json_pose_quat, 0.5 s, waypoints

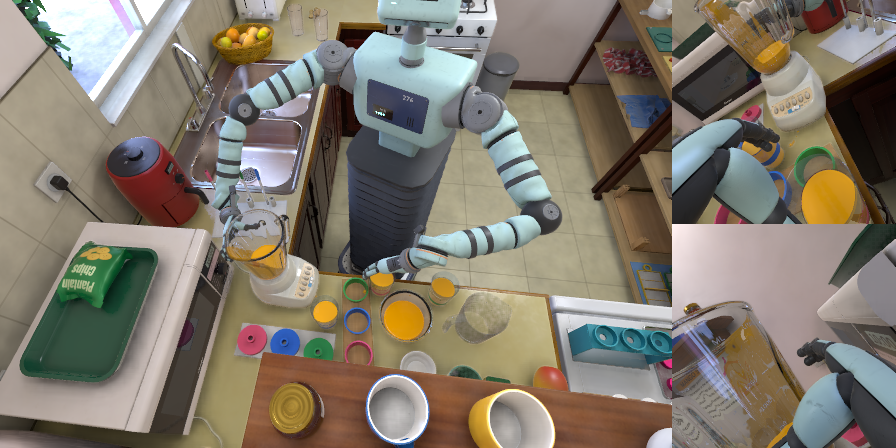R 588 -191 1142, -3 100 4, 99 2 14, 81, tips 13 -31 89, 18 110 90, 3 110 91. L 449 173 1071, -13 -11 -98, -66 75 0, 81, tips 13 19 99, 18 -97 100, 3 -97 101. Base. Camera 857 306 2026, -43 -30 -85, -51 86 -5
{"right": {"position": [0.588, -0.191, 1.142], "rotation": [0.480, -0.446, -0.531, -0.537], "gripper": 0.081, "thumb": [0.013, -0.031, 0.089], "index": [0.018, 0.110, 0.090], "middle": [0.003, 0.110, 0.091]}, "left": {"position": [0.449, 0.173, 1.071], "rotation": [0.081, 0.352, -0.932, 0.031], "gripper": 0.081, "thumb": [0.013, 0.019, 0.099], "index": [0.018, -0.097, 0.100], "middle": [0.003, -0.097, 0.101]}, "base": [0.000, 0.000, 0.000]}

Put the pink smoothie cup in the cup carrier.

{"right": {"rotation": [0.480, -0.446, -0.531, -0.538], "middle": [0.003, 0.111, 0.091]}, "left": {"position": [0.442, 0.168, 1.016], "rotation": [0.078, 0.352, -0.932, 0.031], "thumb": [0.013, 0.018, 0.100]}}
